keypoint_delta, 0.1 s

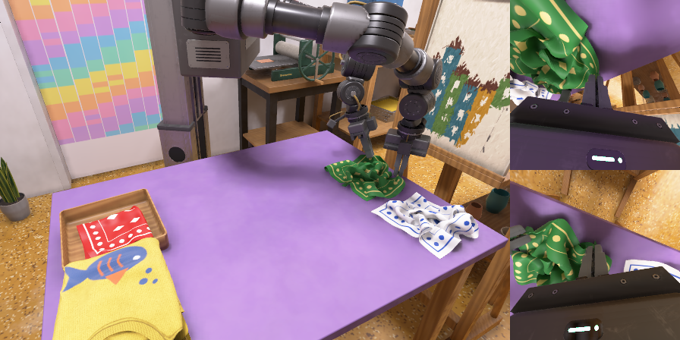R 427 499 810, 0 100 0, 87 0 -49, 2. L 369 490 908, 39 90 -21, 47 1 88, 2. Base. Camera 1335, 0 52 85, 100 0 0

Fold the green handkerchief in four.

R494465496505500500495500502 L496468507492502495495502504 B500500500
